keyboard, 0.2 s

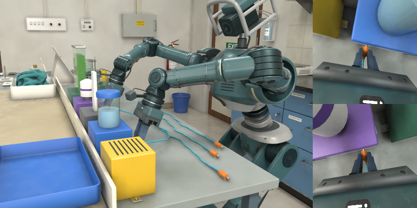R -221 338 1260, -36 92 -13, -37 -1 93, 15. L -57 339 864, -35 92 -16, -39 1 92, 14. Base. Camera 393, 0 24 97, 100 -1 0

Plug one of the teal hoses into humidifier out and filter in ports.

R> a4 s2 x15 L> a4 s2 x14
